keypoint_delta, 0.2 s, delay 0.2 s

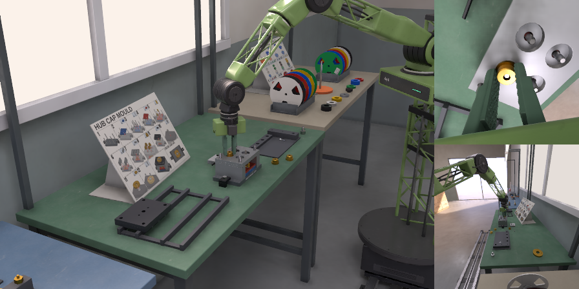R 34 705 1664, 0 100 0, 96 0 27, 22. Base. Camera 788, -1 37 93, 100 2 0

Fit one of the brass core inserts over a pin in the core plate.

R500503500512501503489501497 B500500500
